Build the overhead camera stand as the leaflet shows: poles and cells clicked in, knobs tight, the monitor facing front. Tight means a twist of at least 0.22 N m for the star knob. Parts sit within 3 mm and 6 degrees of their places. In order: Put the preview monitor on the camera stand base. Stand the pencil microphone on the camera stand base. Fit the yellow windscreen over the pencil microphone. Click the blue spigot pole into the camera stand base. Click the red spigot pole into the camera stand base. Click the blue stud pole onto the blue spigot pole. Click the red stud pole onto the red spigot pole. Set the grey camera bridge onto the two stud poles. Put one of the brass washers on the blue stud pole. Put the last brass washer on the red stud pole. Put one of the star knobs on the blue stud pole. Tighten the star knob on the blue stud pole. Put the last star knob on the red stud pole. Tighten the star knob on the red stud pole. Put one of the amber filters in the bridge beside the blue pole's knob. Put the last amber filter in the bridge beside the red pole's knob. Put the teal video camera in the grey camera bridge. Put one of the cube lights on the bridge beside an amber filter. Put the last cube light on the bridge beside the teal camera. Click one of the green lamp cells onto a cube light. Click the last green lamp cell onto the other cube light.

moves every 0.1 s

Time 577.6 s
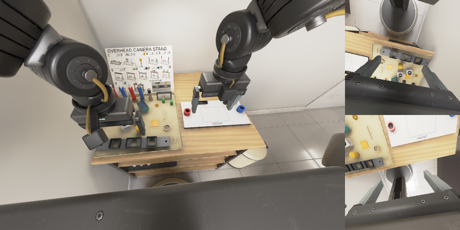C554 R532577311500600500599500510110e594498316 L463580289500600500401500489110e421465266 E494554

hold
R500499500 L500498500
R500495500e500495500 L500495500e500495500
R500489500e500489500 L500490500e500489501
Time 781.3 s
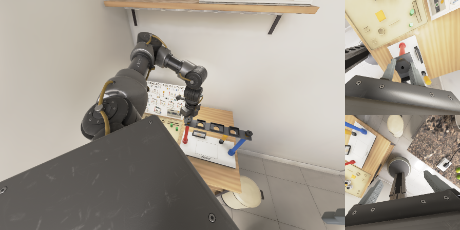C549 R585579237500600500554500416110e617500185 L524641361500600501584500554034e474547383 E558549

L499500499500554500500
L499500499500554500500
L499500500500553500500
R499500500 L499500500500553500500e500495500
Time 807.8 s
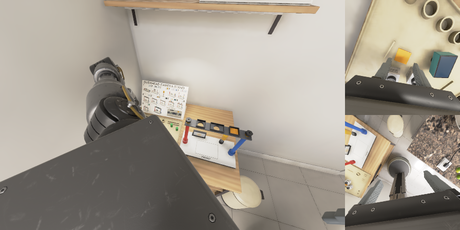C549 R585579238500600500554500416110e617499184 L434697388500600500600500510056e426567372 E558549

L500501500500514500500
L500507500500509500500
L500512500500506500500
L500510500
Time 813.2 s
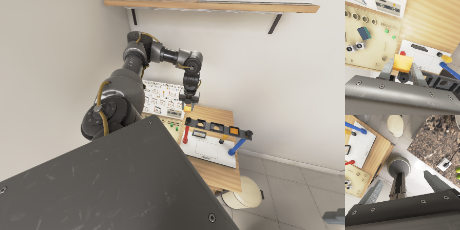C549 R585579237500600500554500416110e617499184 L525631375500600501597500478045e468544383 E558549

L533472462499503500500e542460492
L532482463500503500500e544471490
R500500500 L530494465500503500500e542486491
L524513473
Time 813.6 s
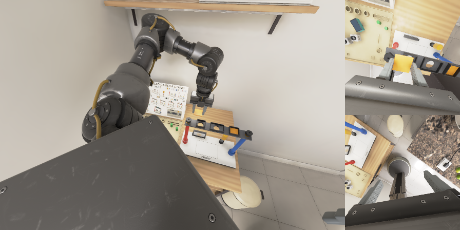C549 R585579238500600500554500416110e617499185 L538623361500600501597500474045e485532380 E558549

L516528483499501500500
L508532492
L503525498
L500513500
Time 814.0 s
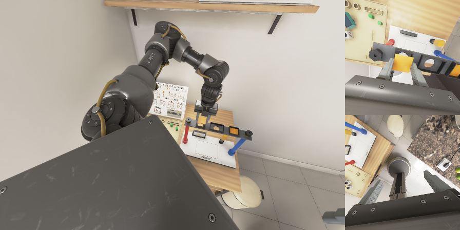C549 R585579237500600500554500416110e617499184 L542634356500600500596500473045e493539379 E558549

L499504499
hold
hold
hold
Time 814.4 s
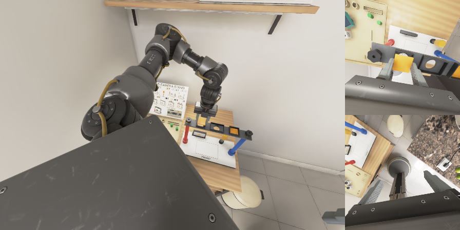C549 R585579238500600500554500416110e617499185 L542635356500600500596500473045e493540379 E558549

L500505501500501500500
L500509501
L500510500
L500507500
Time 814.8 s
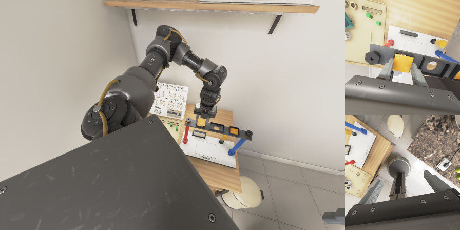C549 R585579237500600500554500416110e617499184 L542638356500600500596500472045e494541379 E558549

L500504499
hold
L500503500
hold
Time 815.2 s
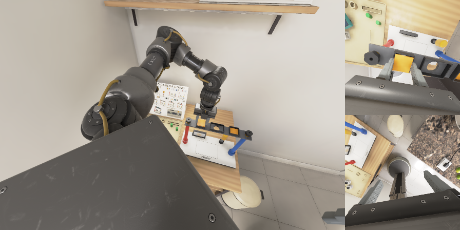C549 R585579238500600500554500416110e617499185 L543639356500600500596500472045e494542379 E558549

hold
L500503500500500500511
hold
hold
hold
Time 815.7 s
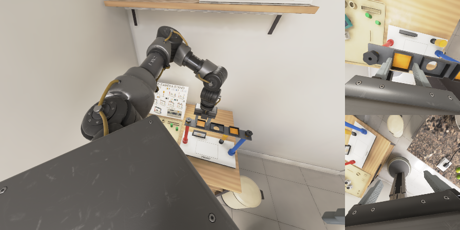C549 R585579238500600500554500416110e617499185 L543639356500600500596500472055e494542379 E558549

hold
L497503502
L497494502
L498479501
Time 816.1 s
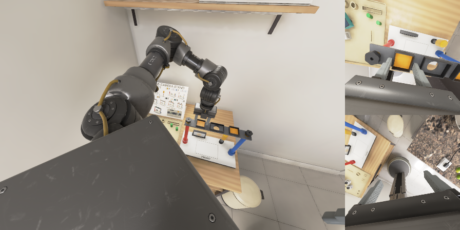C549 R585579238500600500554500416110e617499184 L542637356500600500596500472056e494541379 E558549

L499468502500499500512e491478499
L497468505e489478499
L492482514500498500500e483489502
L485501526500495500500
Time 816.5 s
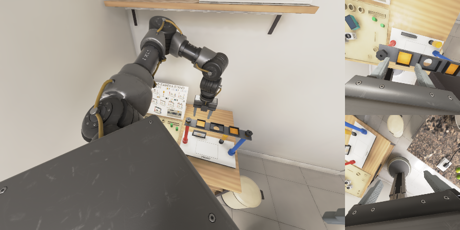C549 R585579238500600500554500416110e617499185 L540627360500600500597500475068e489534380 E558549

L478518538500493500500
L474526545500492500500
L473528546500492500500
L473527545500492500500
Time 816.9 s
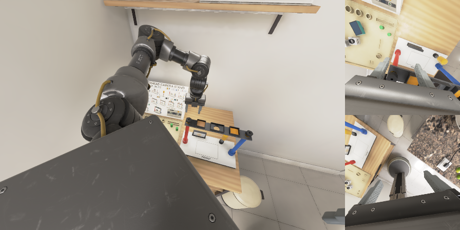C549 R585579237500600500554500416110e617499184 L530638377500600499599500486068e477541382 E558549

L473527544501492500500
L473527543501492500500
L470528541501492500500
L466530537500491500500
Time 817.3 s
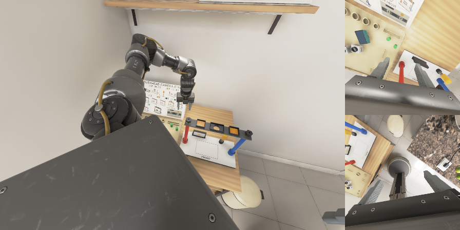C549 R585579238500600500554500416110e617499185 L518649395500600500600500497068e467549383 E558549

L461533531500491500500
L457534523501490499500
L454534514501490499500e467522496
L452533506501491500500
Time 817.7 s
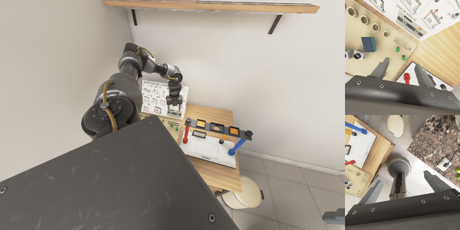C549 R585579238500600500554500416110e617499184 L500663403500600500599500511068e457557382 E558549

L452533499501491500500
L453532493500492500500
L452532489500492500500
L452531487500492500500
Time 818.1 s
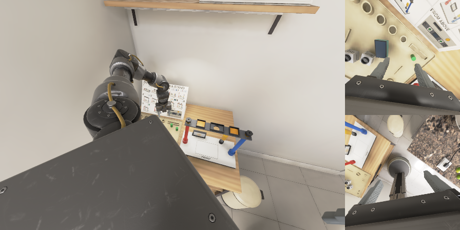C549 R585579238500600500554500416110e617499184 L480677400500600500597500523068e445562379 E558549

L452530486500492500500
L455528486500492499500
L464527489501494499500
L478525493501497500500e496512497
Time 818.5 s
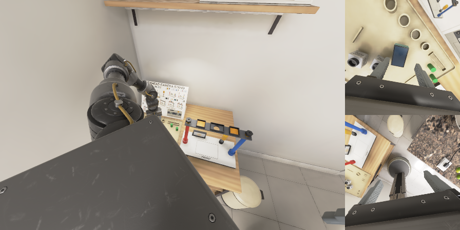C549 R585579238500600500554500416110e618499185 L464689395500600500595500532068e437565377 E558549

L490518497500498500500e501512499
L497509499
hold
hold
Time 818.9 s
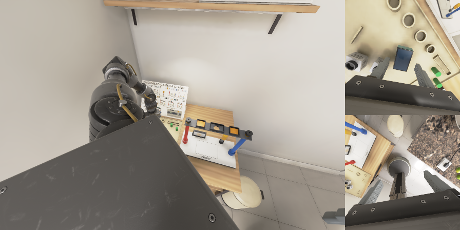C549 R585579237500600500554500416110e617499184 L462692395500600500594500533068e436568376 E558549

hold
L500509500500501500500
L500518500500502500500
L500520500
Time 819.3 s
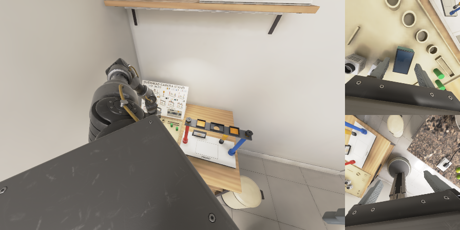C549 R585578238500600500554500416110e617499184 L462696395500600500595500532068e439570377 E558549

L500516501
L500509500
L500503499
hold
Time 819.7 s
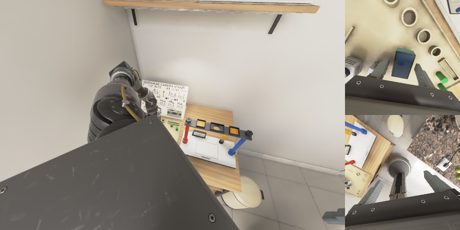C549 R585578238500600500554500416110e617499184 L462700395500600500595500531068e442574377 E558549

L500499500500500500460
L500500500500500500460
L500500500500500500460
L500500500500500500460
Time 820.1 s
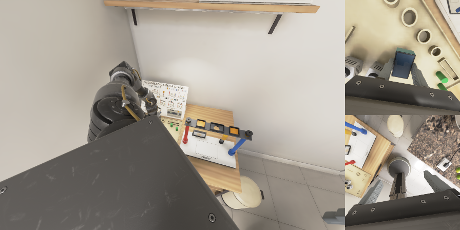C549 R585579238500600500554500416110e617499184 L462700395500600500595500531045e441574377 E558549

L500500500500500500460
L500500500500500500490
L500499500500500500490
L500494500500500500490
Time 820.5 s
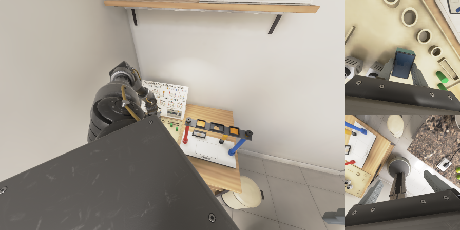C549 R585579238500600500554500416110e617499184 L462700395500600500595500531045e442574377 E558549

L500488500
L500486500
L500488499
hold
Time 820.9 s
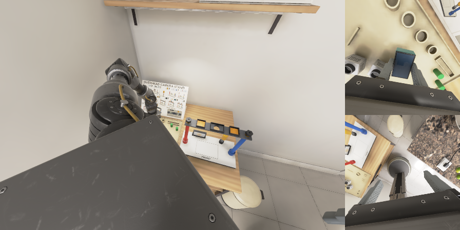C549 R585578238500600500554500416110e617499184 L462695395500600500595500532045e439570376 E558549

hold
hold
hold
hold
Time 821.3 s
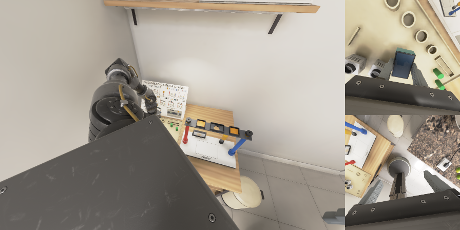C549 R585579237500600500554500416110e617499184 L462695395500600500595500531045e438570376 E558549

L507484499500498500500
L515468498500496500500
L526459497501493500500
L533458495500491500500
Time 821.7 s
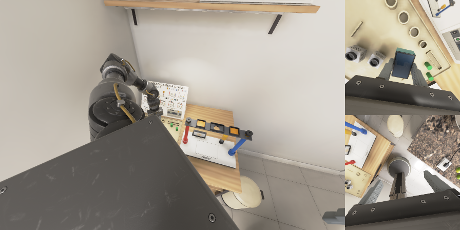C549 R585578238500600500554500416110e617499184 L469683394500600501592499538045e435565376 E558549

L537458496500491500500
L538458496499490500500
L538458496499490501500
L538458496500490501500
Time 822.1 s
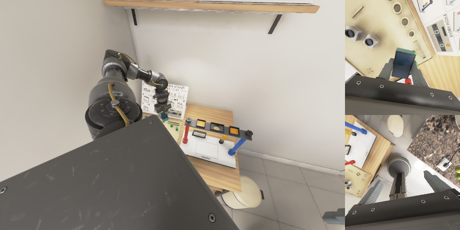C549 R585579237500600500554500416110e617499184 L484665393500600500586500551045e436561377 E558549

L537458496500490500500
L537458495500490500500e519489507
L537459494500490500500e523487508
L539459493500490500500
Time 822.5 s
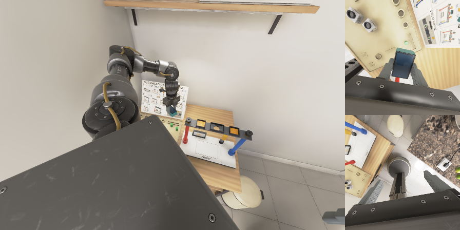C549 R585579238500600500554500416110e617499184 L500648391500600501578499563045e444557379 E558549

L539460490499490500500
Re500500501 L539461488499489500500e533480507
L539462485500489500500e535471505
L539462483500490500500e539465502
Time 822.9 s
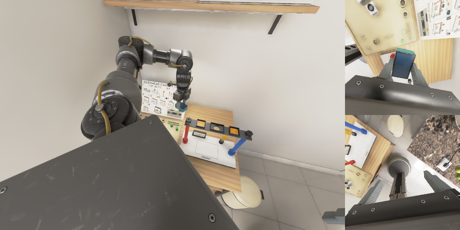C549 R585579238500600500554500416110e617500184 L516633386500600500568500574045e456549382 E558549

L539464480500490500500e540463499
L539465478500489500500e539460496
L539466476500490500500e538463494
L538469474500490500500e538469492
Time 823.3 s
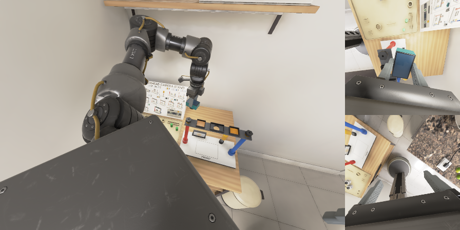C549 R585579238500600500554500416110e617499185 L532619377500600501556499583045e472534381 E558549

L538471472500490500500e538470489
L538472470499490500500e539471486
L538474468499490500500e539476485
L539477467500489500500e539476482
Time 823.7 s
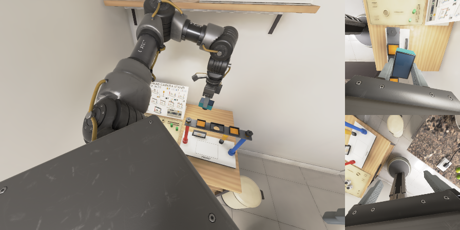C549 R585579238500600500554500416110e617499184 L547608364500600500543500590045e488522376 E558549

L539486466500489500500e542479480
L539497466500490499500e542489481
L533517471500491500500e540506487
L526533479500493500500
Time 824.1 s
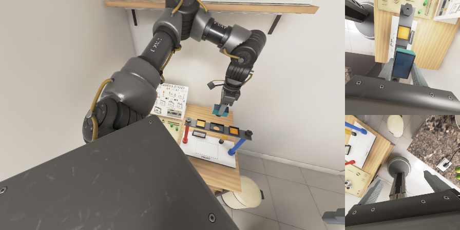C549 R585579238500600500554500416110e617500185 L562610352499600501530500595045e506518369 E558549

L516542488
L507542495500498499500
L501533498
L499523500
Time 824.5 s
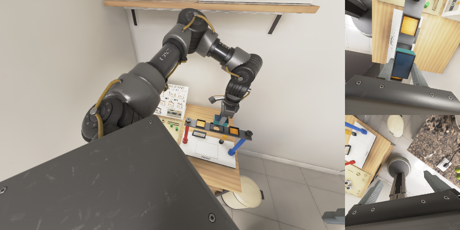C549 R585579237500600500554500416110e617499184 L565625349500600500527500596045e514529368 E558549

L499511499
hold
hold
hold
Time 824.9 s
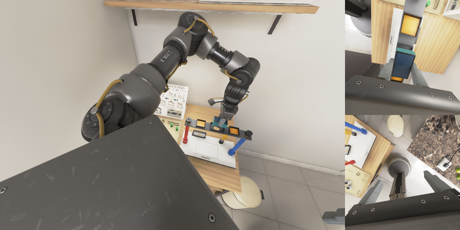C549 R585579238500600500554500416110e617500185 L565627349500600501527500596045e514531369 E558549

hold
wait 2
L500499501
hold
hold
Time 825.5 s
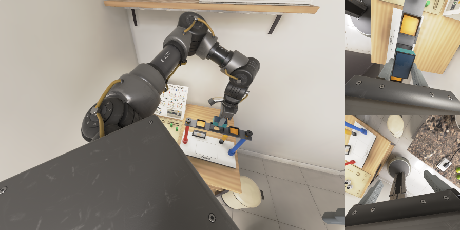C549 R585579238500600500554500416110e617499185 L565627350500600500527500596045e514531369 E558549

hold
L498506499499500500500
L498512499
L499514499
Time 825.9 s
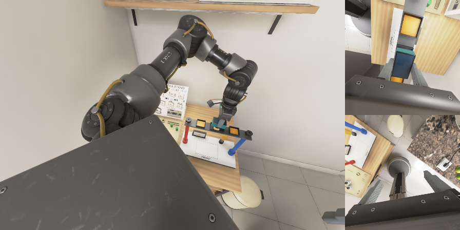C549 R585579238500600500554500416110e617500185 L565630349500600500527500596045e514533369 E558549

L500513499
L500513499
L500513500
L500513500
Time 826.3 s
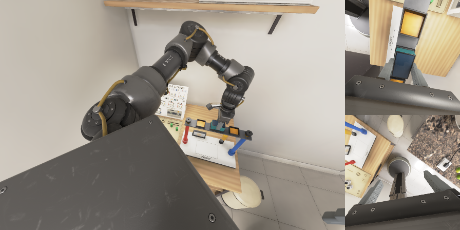C549 R585579238500600500554500416110e617499185 L565636349500600500527500596045e515537370 E558549

L499512500
L499507500
hold
hold
L500501500500500500515
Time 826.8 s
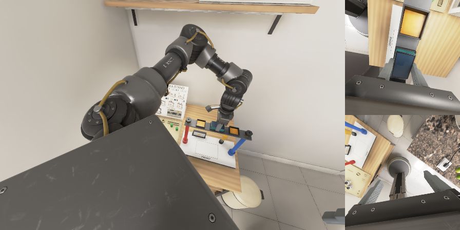C549 R585579238500600500554500416110e617500185 L565639349500600500527500596045e516539370 E558549

hold
hold
hold
hold
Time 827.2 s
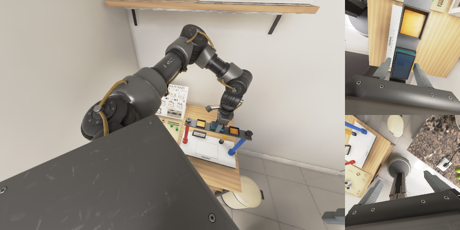C549 R585579238500600500554500416110e617500185 L565639349500600500527500596060e516539370 E558549

hold
L499491499
L499476499
L498465499500500500508
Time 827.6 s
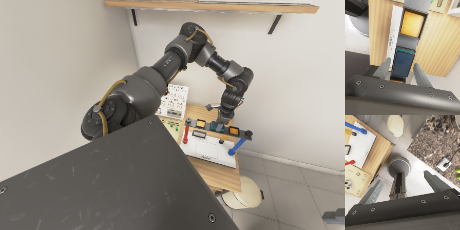C549 R585579238500600500554500416110e617499184 L565635349500600500527500596060e515537370 E558549

L496464498
L487476493
L475494486500499500500e485494506
L463511482500498500500e483503509
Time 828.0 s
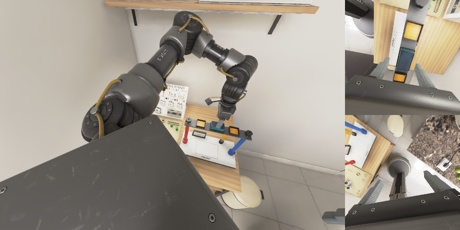C549 R585579238500600500554500416110e617500185 L560625346500600500527500596068e510530371 E558549

L456519478500498500500e483509510
L452522477499498500500e484515510
L450524478499498500500e484517510
L449525483500497500500
